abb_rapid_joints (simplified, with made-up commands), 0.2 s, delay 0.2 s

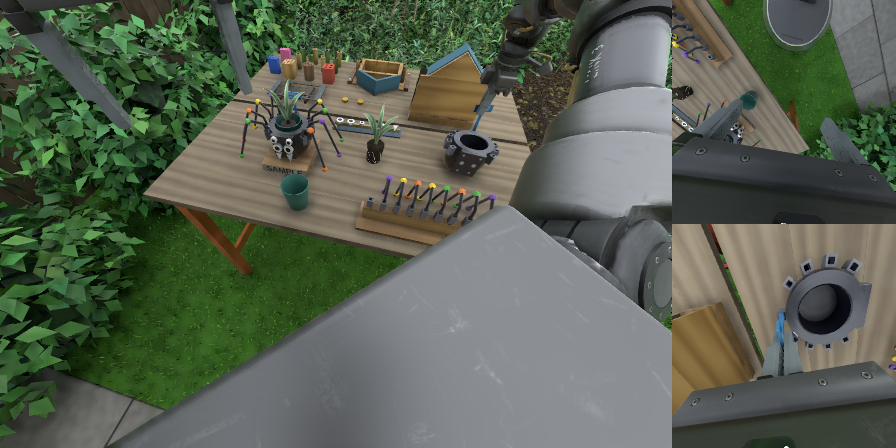R joints -49 130 -13 55 -32 55 -121, 457 -764 163, 3 -2 -100, -71 71 -4, 3. L joints 161 -4 -120 93 -42 68 -161, 385 -18 435, 0 0 -100, 0 100 0, 110. Torso joints 672. Base. Camera 109 -31 554, 46 -28 -84, -51 -86 0
T_ROB_R: MoveAbsJ [-49.1,130.2,-13.2,54.9,-31.8,55.2,-121.2], v10, fine, tool0;
T_ROB_R: g_MoveTo 3.2;
T_ROB_L: MoveAbsJ [160.8,-4.3,-119.8,93.0,-42.2,68.3,-160.9], v10, fine, tool0;
T_ROB_L: g_MoveTo 110.0;
Set_torso [671.6];
Set_base [0.0,0.0,0.0];

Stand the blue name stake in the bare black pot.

T_ROB_R: MoveAbsJ [-49.4,130.6,-12.9,52.8,-35.5,58.2,-124.0], v50, fine, tool0;
T_ROB_R: g_MoveTo 0.0;
T_ROB_L: MoveAbsJ [161.1,-4.2,-119.8,93.1,-42.3,68.4,-161.0], v20, fine, tool0;
Set_torso [670.2];
Set_base [-0.1,0.0,-0.1];
